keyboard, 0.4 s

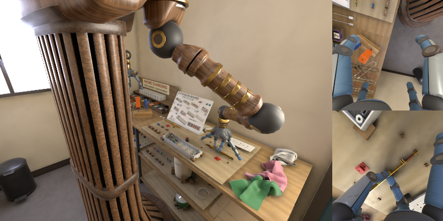R 363 646 879, 0 100 0, 78 0 63, 0, tips 0 -8 179, 146 0 158, 0 10 180, -146 0 158. L -331 331 1351, 0 100 0, 16 0 -99, 195, tips 0 110 179, 110 0 179, 0 -110 179, -110 0 179. Camera 677, 0 37 93, 100 0 0

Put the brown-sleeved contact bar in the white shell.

R> r4 thumb 0 3 -3 index -10 0 8 middle 0 -5 -4 ring 9 0 7
